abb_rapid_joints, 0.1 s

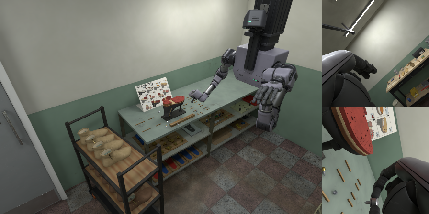R joints -39 31 102 -16 -103 91, 58 -563 196, -61 -17 -77, 5 -98 17, 3, tips 15 32 108, 22 56 110, 5 45 64, -12 42 57, -28 39 53. L joints 44 12 138 1 -105 0, 513 339 733, 63 20 -75, -77 -1 -64, 96, tips 15 12 123, 26 -105 124, 5 -106 125, -16 -106 122, -40 -102 103. Torso joints 718. Base. Camera 1322 727 1232, -46 -71 -54, -82 56 -3
T_ROB_R: MoveAbsJ [-39.3,31.0,101.7,-16.1,-102.9,90.5], vmax, fine, tool0;
T_ROB_R: g_MoveTo 3.4;
T_ROB_R: Set_thumb [15.2,31.7,107.9];
T_ROB_R: Set_index [21.6,55.6,109.8];
T_ROB_R: Set_middle [5.0,44.5,64.1];
T_ROB_R: Set_ring [-11.7,42.0,56.9];
T_ROB_R: Set_little [-27.6,39.4,52.7];
T_ROB_L: MoveAbsJ [43.9,12.3,138.0,0.5,-105.1,0.3], vmax, fine, tool0;
T_ROB_L: g_MoveTo 96.0;
T_ROB_L: Set_thumb [15.0,12.0,123.1];
T_ROB_L: Set_index [25.9,-105.4,124.4];
T_ROB_L: Set_middle [5.0,-106.2,125.3];
T_ROB_L: Set_ring [-16.1,-106.3,121.7];
T_ROB_L: Set_little [-39.7,-102.0,103.2];
Set_torso [718.5];
Set_base [0.0,0.0,0.0];

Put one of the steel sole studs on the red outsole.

T_ROB_R: MoveAbsJ [-34.9,34.6,101.9,-15.3,-104.1,85.8], vmax, fine, tool0;
T_ROB_R: g_MoveTo 0.0;
T_ROB_R: Set_thumb [16.3,36.2,106.3];
T_ROB_R: Set_index [21.7,51.2,107.7];
T_ROB_R: Set_middle [5.0,44.6,64.0];
T_ROB_R: Set_ring [-11.5,42.0,56.8];
T_ROB_R: Set_little [-27.1,38.7,53.2];
Set_base [0.0,-0.1,0.0];
